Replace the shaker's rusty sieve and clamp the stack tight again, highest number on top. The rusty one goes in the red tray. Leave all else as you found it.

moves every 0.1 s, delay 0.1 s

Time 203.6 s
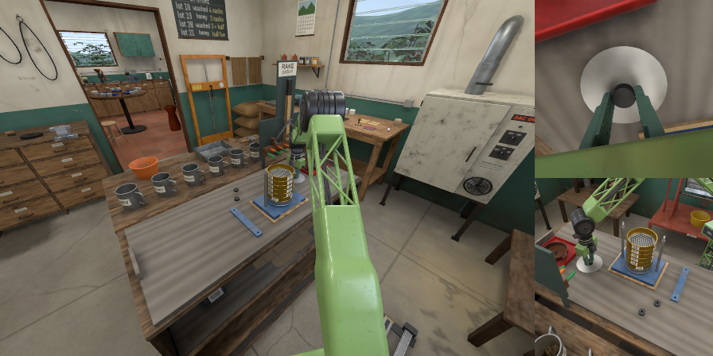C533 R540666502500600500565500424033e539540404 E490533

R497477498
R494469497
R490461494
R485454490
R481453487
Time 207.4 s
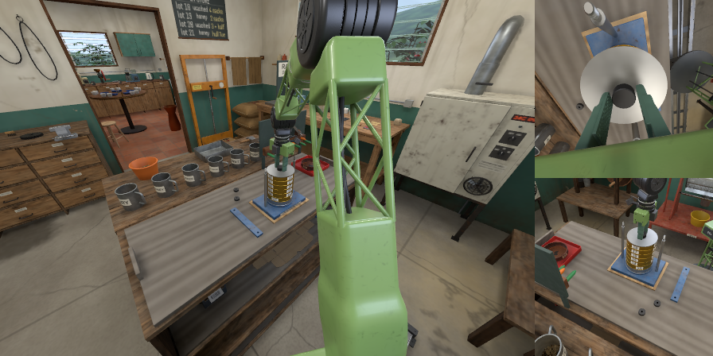C533 R513618445500600500565500424045e526491349 E490533

R500495500
R500485500
R497478498
R493475495
R483476489500505500493
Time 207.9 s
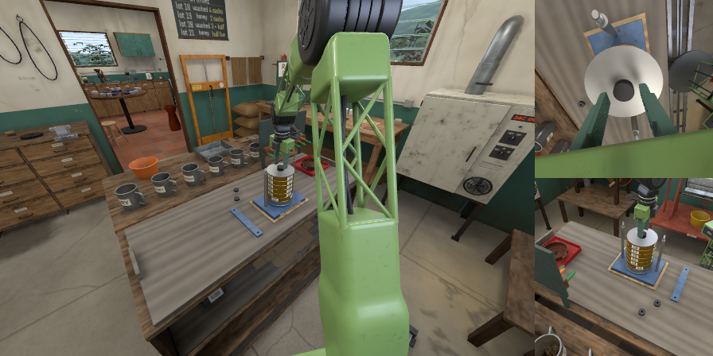C533 R512613445500600500565500424048e526490347 E490533

R471479479500515500500
R462488473500523500500
R460498470500528500500
R462512471500529500500
R465525473500529501500
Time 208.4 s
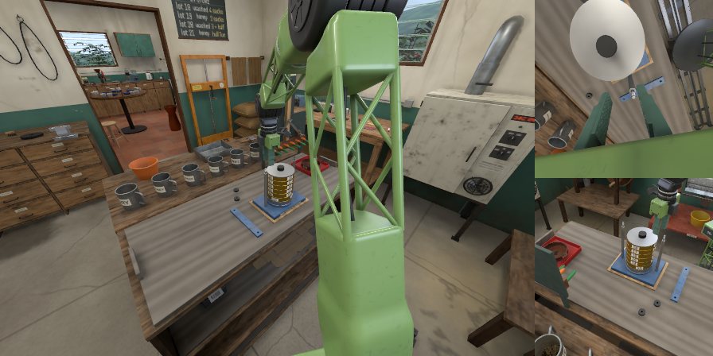C533 R496605433500600500537500407041e520485335 E490533

R471535476499529501500
R476541479499529500500
R479543481500529500500
R481544481500529501500
R483546481500529501500
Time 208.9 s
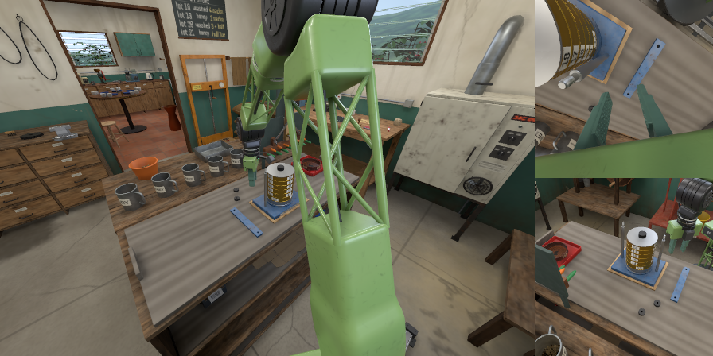C533 R480624420501600500482500402041e511487337 E490533

R484546482500529500500
R486546483499528500500
R489547485500528500500
R493542489500523500500
R496531494500513500500
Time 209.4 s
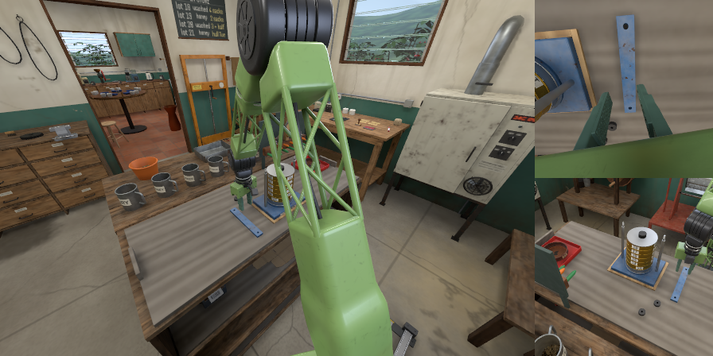C533 R472650411500600500433500426041e500494347 E490533

R499518498500506501500
R500507499
R501501500500500500500
hold
hold
